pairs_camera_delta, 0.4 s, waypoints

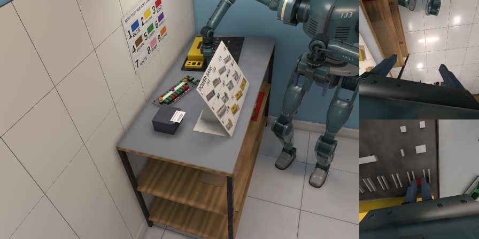R 182 -344 1836, 12 72 68, -21 69 -69, 12. L 546 -133 1252, 13 72 68, 74 38 -55, 110. Base. Camera 1044, -13 -72 -68

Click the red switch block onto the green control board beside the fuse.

R: position x=-9 y=-27 z=-30 rotation rx=-0.2 ry=-0.9 rz=-0.9 grip=-4 | base forward=+0 left=+0 turn_left=+0.0
